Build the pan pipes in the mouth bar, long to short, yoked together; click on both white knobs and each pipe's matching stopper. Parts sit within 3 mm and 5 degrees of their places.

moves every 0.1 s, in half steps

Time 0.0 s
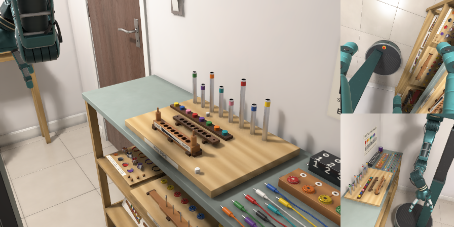C526 R375583496500600500594500534148t500416653i573542653m427542653e420545445

hold
R521498513500508500500t500506500i495497500m505497500
R553496532500518500500t500512500i490494500m510494500
R556496532499520498500t500511500i490494500m510494500
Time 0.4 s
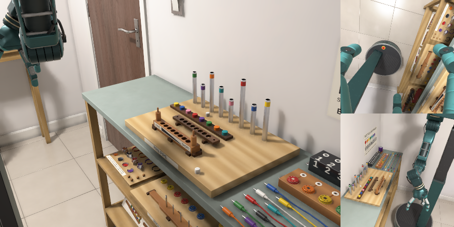C526 R382583499500600500596500526134t500425653i565538653m435538653e422545446

R533498516t500509500i491495500m509495500
R508500504502502499500t500506500i491495500m509495500
Rt500505500i491495500m509495500
Rt500505500i491495500m509495500
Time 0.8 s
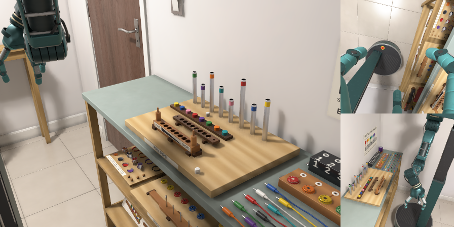C526 R384583501501600500597499524112t500433653i555532653m445532653e424545446

Rt500507500i491495500m509495500
Rt500508500i491495500m509495500
Rt500508500i490494500m510494500
Rt500508500i490494500m510494500
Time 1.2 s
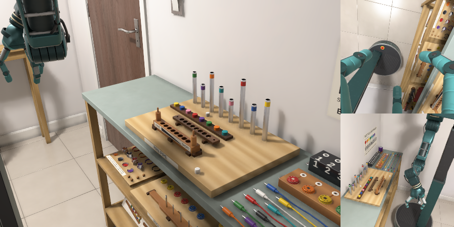C526 R384583501501600500597499524090t500442653i544525653m456525653e424545446

R503500501500502500500t500508500i490494500m510494500
R511500502497504499500t500508500i490494500m510494500
R524500508497510499500t500508500i489494500m511494500
R538500510496514501500t500511500i489494500m511494500
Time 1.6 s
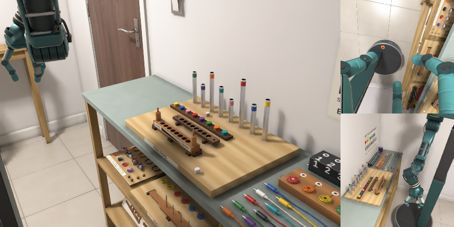C526 R387583502501600499598499519065t500452653i532519653m468519653e425545447

R552500513493520500500t500512500i489493500m511493500
R563500515493524500500t500513500i494496500m506496500
R575500515493528500500t500513499i494497499m506497499
R587502514490532499500t500513499
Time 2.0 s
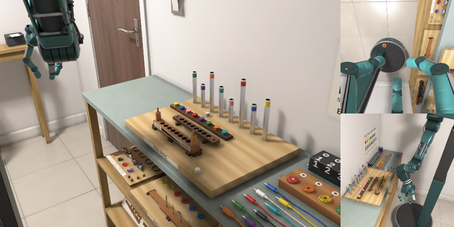C526 R401583504500600493600500502041t500468653i523513653m477513653e431546447

R597500512488536501500t500505498i492495497m508495497
R607500508487540502500t500515494i477487489m523487489
R615500502485544503500t500503501i500500501m500500501
R621498498485548503500t500510498i491495496m509495496
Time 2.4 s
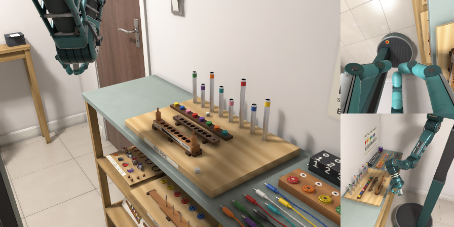C526 R423583505494599484596501472016t500479650i512507649m488507649e442547447

R629498490483550504500t500496503i512507505m488507505
R632498481483552504500
R634496470482556505500
R633494461481558508500t500498501
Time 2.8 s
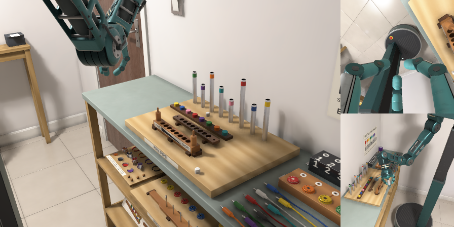C526 R450582500482595476578499437030t500476652i520512652m480512652e455549444

R633494451482560510500
R629494442483562511500
R626494432483564511500
R621492426483564514500
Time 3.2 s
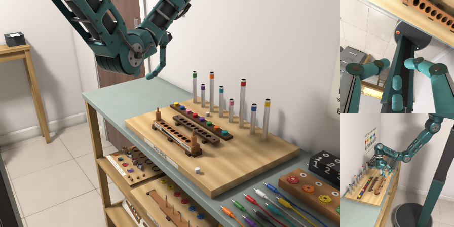C526 R477581488462590478542496410032t500476652i521512652m479512652e469551435

R614490418484564516500
R604488411484564516500
R599488407486564514500
R600488406491562511500
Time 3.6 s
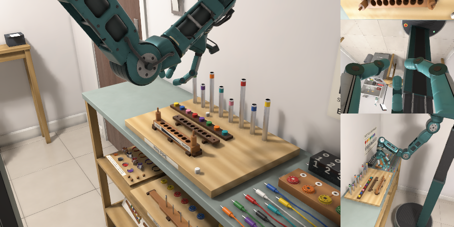C526 R498578470444583492498489401032t500476652i521512652m479512652e478552423

R610490402493560500500
R621492394494558487500
R632494384493556476500
R630492371493554471500
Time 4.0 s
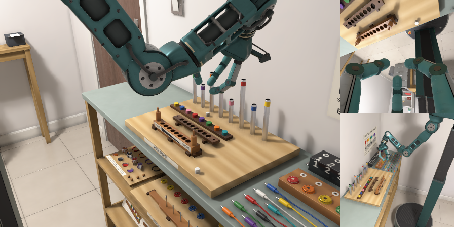C526 R523577447453588511456488411032t500476652i521512652m479512652e485552410

R621488361489550469500
R604486353485548471500
R587484347484546472500
R570482347483544475500
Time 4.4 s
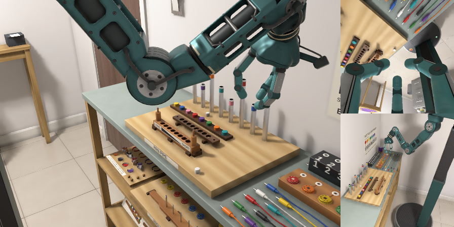C526 R544574416475596516426492433032t500476652i521512652m479512652e489552397

R556480351483542478500
R541480357482538481500
R528482366483536482500
R517482375483532485500
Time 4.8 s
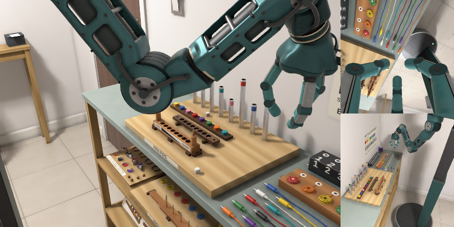C526 R552570387491599510410496457032t500476652i521512652m479512652e489551386

R509482388485528488500
R502484402486524490500
R498486419488520493500
R497490435491516494500
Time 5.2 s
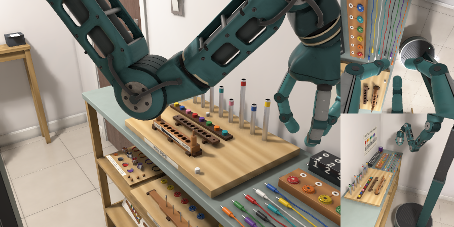C526 R552567367498600503404499473032t500476652i521512652m479512652e488550380

R496490452492512496500
R496494469493508497500
R497496485
hold
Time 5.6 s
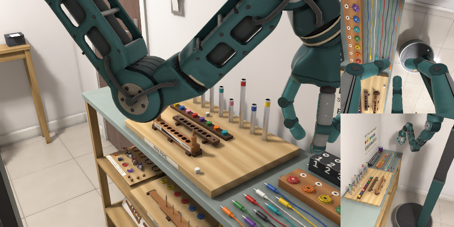C526 R551566361500600500403500478032t500476652i521512652m479512652e487550377

hold
hold
B500500501
B500500506
B500500513
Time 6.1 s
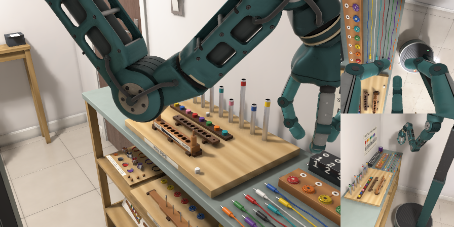C526 R552566362500600500403500477032t500476652i521512652m479512652e487550378

B500500521
R501500502 B500500527
B500500534
R501500502 B500500541
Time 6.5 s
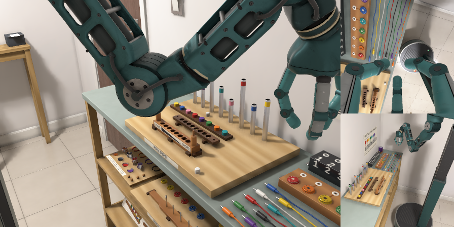C526 R554566373500600500405500469032t500476652i521512652m479512652e488550382

B500500548
B500500554
R499500503 B500500559
B500500565
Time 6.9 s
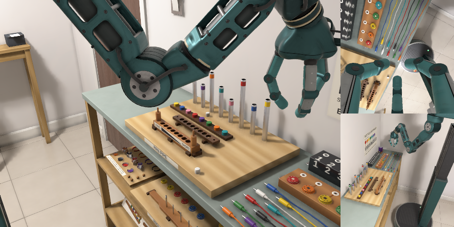C526 R554566394500600500411500454032t500476652i521512652m479512652e488550392

B500500569
B500500574
B500500577
B500500581
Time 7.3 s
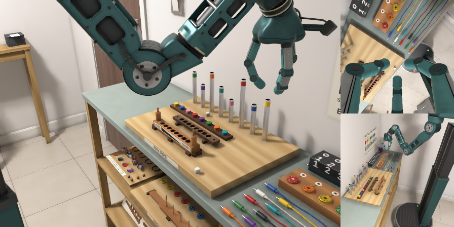C526 R550566422500600500423500436032t500476652i521512652m479512652e486550405

B500500584
B500500586
B500500588
B500500588
